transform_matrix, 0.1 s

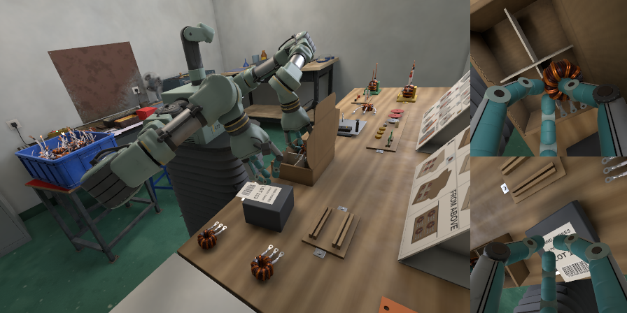R 435 -288 154, 30 20 -93, -85 -38 -36, 13, tips 0 -14 147, 13 7 147, -13 8 147. L 440 -19 110, 14 20 -97, 99 -10 12, 14, tips 0 20 146, 12 -7 145, -10 -6 145. Base. Camera 650 -725 472, -52 73 -46, 85 50 -16
right matrix: 0.430 -0.850 0.302 0.435 -0.901 -0.384 0.202 -0.288 -0.055 -0.359 -0.932 0.154; gripper: 0.013; thumb: 0.000 -0.014 0.147; index: 0.013 0.007 0.147; middle: -0.013 0.008 0.147
left matrix: 0.072 0.988 0.137 0.440 0.974 -0.099 0.202 -0.019 0.213 0.119 -0.970 0.110; gripper: 0.014; thumb: 0.000 0.020 0.146; index: 0.012 -0.007 0.145; middle: -0.010 -0.006 0.145
base: 0.000 0.000 0.000

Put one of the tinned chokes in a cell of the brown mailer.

right matrix: 0.430 -0.851 0.303 0.435 -0.901 -0.384 0.202 -0.288 -0.056 -0.359 -0.932 0.154; index: 0.012 0.008 0.147; middle: -0.013 0.007 0.147
left matrix: 0.066 0.987 0.145 0.444 0.975 -0.095 0.200 -0.020 0.211 0.129 -0.969 0.107; gripper: 0.000; thumb: 0.000 0.001 0.137; index: 0.006 0.006 0.139; middle: -0.003 0.010 0.137
